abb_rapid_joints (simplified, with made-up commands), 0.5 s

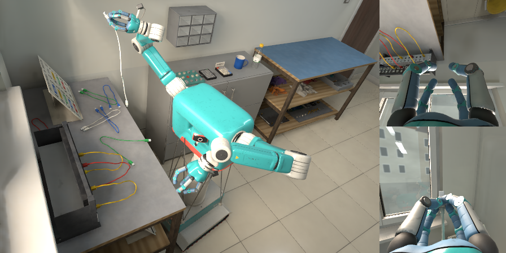R joints 146 93 -71 117 41 -95 -167, 375 -404 685, 83 -49 28, -18 -70 -68, 3, tips 0 -2 120, 6 0 122, 0 14 122, -16 0 122. L joints 150 90 -118 114 111 -62 -16, 479 292 324, 54 -21 -82, -31 85 -42, 36, tips 0 25 123, 25 0 123, 0 -25 123, -25 0 123. Torso joints 293. Base. Camera 944 706 1164, -56 -51 -66, -76 64 14
T_ROB_R: MoveAbsJ [145.7,92.8,-71.5,117.2,41.2,-95.4,-167.5], v10, fine, tool0;
T_ROB_R: g_MoveTo 2.7;
T_ROB_R: Set_thumb [0.0,-2.1,119.9];
T_ROB_R: Set_index [6.3,0.0,122.4];
T_ROB_R: Set_middle [0.0,14.0,122.0];
T_ROB_R: Set_ring [-16.5,0.0,122.4];
T_ROB_L: MoveAbsJ [149.7,90.1,-117.8,114.0,111.1,-62.2,-16.4], v10, fine, tool0;
T_ROB_L: g_MoveTo 36.1;
T_ROB_L: Set_thumb [0.0,24.6,123.4];
T_ROB_L: Set_index [24.6,0.0,123.0];
T_ROB_L: Set_middle [0.0,-24.9,123.0];
T_ROB_L: Set_ring [-24.9,0.0,123.4];
Set_torso [292.9];
Set_base [0.0,0.0,0.0];

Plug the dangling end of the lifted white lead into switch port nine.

T_ROB_R: g_MoveTo 0.0;
T_ROB_R: Set_thumb [0.0,11.2,110.6];
T_ROB_R: Set_index [-20.0,0.0,102.2];
T_ROB_R: Set_middle [0.0,-11.1,105.0];
T_ROB_R: Set_ring [10.6,0.0,105.3];
T_ROB_L: g_MoveTo 36.8;
T_ROB_L: Set_index [24.7,0.0,123.0];
T_ROB_L: Set_middle [0.0,-25.0,122.9];
T_ROB_L: Set_ring [-25.0,0.0,123.3];
Set_base [0.2,0.0,0.0];
